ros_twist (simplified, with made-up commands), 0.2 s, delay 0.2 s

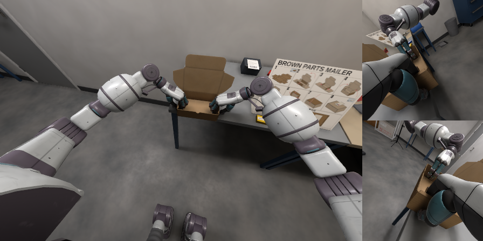R 663 -90 807, 0 15 -99, -6 99 15, 4, tips 22 47 151, 30 70 153, 6 71 153. L 649 138 806, 0 -16 -99, 1 99 -16, 3, tips 23 -47 152, 29 -72 154, 7 -71 152. Base. Camera 201 16 1380, 53 13 -84, 23 -97 0

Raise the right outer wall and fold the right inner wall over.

right_twist: {linear: {x: 0.000, y: 0.000, z: 0.000}, angular: {x: 0.00, y: 0.00, z: 0.00}}
right_gripper: {position: 0.000}
right_thumb: {thumb_x: 0.000, thumb_y: 0.000, thumb_z: 0.000}
right_index: {index_x: 0.000, index_y: 0.000, index_z: 0.000}
right_middle: {middle_x: 0.004, middle_y: -0.006, middle_z: -0.004}
left_twist: {linear: {x: -0.001, y: 0.000, z: 0.017}, angular: {x: 0.00, y: 0.00, z: 0.00}}
left_gripper: {position: 0.005}
left_thumb: {thumb_x: 0.003, thumb_y: 0.091, thumb_z: 0.031}
left_index: {index_x: -0.002, index_y: -0.079, index_z: 0.030}
left_middle: {middle_x: -0.001, middle_y: -0.042, middle_z: 0.017}
cmd_vel: {linear: {x: 0.000, y: 0.000}, angular: {z: 0.00}}
